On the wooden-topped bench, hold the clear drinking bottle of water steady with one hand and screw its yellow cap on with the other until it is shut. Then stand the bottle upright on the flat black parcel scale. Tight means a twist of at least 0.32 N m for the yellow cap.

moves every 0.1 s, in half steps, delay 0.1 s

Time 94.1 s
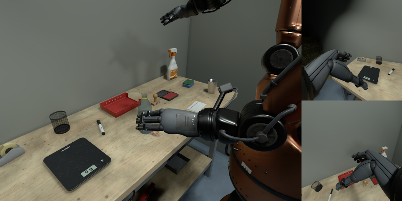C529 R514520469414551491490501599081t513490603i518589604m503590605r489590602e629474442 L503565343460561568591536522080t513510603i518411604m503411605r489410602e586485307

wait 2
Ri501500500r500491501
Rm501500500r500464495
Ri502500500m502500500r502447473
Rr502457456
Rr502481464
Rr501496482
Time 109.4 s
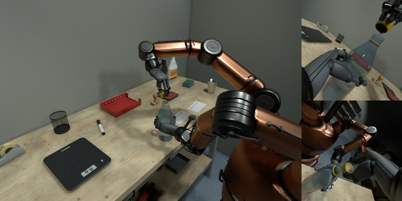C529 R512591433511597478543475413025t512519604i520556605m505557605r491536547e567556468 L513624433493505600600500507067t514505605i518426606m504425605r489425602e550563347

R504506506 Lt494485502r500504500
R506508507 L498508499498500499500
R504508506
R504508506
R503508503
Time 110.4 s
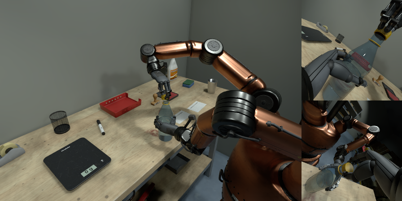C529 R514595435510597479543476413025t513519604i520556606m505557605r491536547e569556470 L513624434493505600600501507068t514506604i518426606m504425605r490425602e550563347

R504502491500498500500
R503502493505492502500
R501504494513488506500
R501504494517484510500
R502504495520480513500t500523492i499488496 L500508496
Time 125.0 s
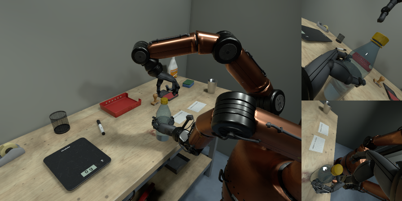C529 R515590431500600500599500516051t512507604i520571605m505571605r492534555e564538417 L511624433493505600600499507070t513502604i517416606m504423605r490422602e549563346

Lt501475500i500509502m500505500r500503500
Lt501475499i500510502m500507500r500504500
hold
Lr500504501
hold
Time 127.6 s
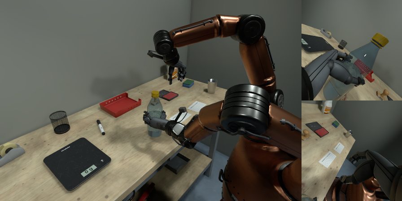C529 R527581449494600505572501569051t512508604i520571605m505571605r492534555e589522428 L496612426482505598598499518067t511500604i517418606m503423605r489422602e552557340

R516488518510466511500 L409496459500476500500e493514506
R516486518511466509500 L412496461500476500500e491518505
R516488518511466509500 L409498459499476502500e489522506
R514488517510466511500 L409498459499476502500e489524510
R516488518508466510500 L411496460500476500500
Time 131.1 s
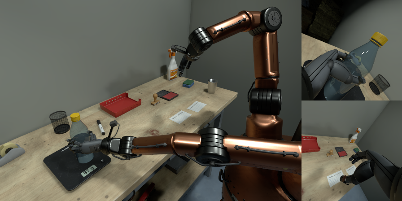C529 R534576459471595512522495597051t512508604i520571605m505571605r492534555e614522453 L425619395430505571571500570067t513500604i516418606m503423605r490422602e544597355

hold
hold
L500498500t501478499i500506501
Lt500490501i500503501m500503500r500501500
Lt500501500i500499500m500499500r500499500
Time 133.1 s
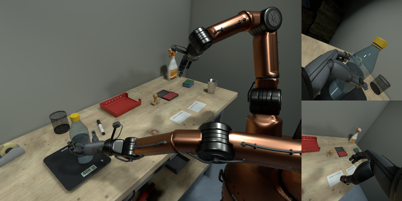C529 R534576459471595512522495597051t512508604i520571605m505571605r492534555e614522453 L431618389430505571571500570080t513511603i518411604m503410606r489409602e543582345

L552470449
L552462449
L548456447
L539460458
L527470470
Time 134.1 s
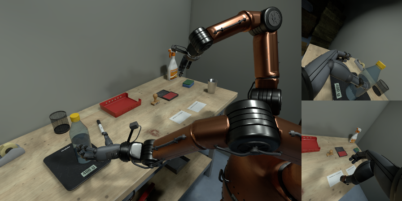C529 R534576459471595512522495597051t512508604i520571605m505571605r492534555e614522453 L447605373430505571571500570080t513511603i518411604m503410606r489409602e550560329

hold
hold
hold
hold
hold
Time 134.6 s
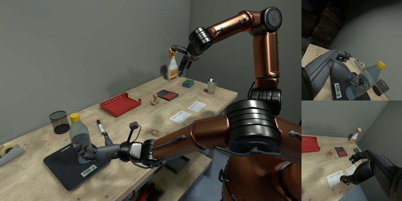C529 R534576459471595512522495597051t512508604i520571605m505571605r492534555e614522453 L447605373430505571571500570080t513511603i518411604m503410606r489409602e550560329

done
